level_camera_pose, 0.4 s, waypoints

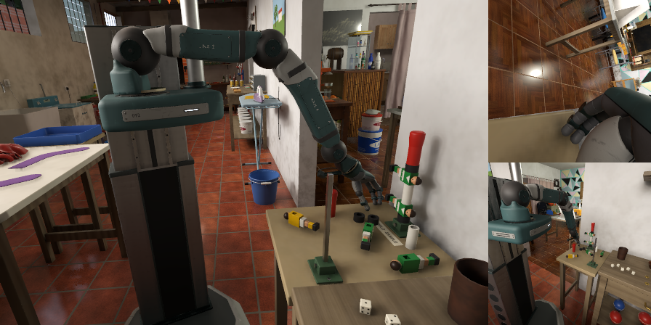R 403 448 818, 28 89 -36, 79 0 61, 42, tips 15 19 124, 21 75 126, 4 75 125. Base. Camera 467, -1 33 94, 100 4 0
R601612454528589464579500561042t500500500i500500500m500500500 B500500500

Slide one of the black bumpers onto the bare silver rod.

R598609454529588464578499562042t500499500
